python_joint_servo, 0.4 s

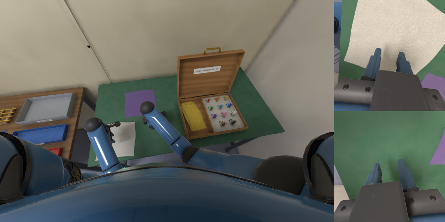R joints -43 18 87 0 -105 -69, 420 101 90, 0 -1 -100, 93 37 0, 37. L joints 29 -10 119 0 -109 82, 330 355 81, 0 0 -100, 93 36 0, 35. Torso joints 789. Base. Head 0 60. Camera 99 3 847, 49 0 -87, 0 -100 0
right.servo_j([-0.753, 0.310, 1.519, -0.006, -1.828, -1.201])
right.gripper.move(0.037)
left.servo_j([0.508, -0.181, 2.077, 0.002, -1.895, 1.432])
left.gripper.move(0.035)
torso.move(0.789)
base.move(0.000, 0.000, 0.000)
head.move(0.000, 1.052)

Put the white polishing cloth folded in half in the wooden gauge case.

right.servo_j([-0.749, 0.303, 1.530, -0.004, -1.831, -1.205])
left.servo_j([0.498, -0.184, 2.082, 0.000, -1.897, 1.442])
base.move(-0.016, 0.062, 0.157)
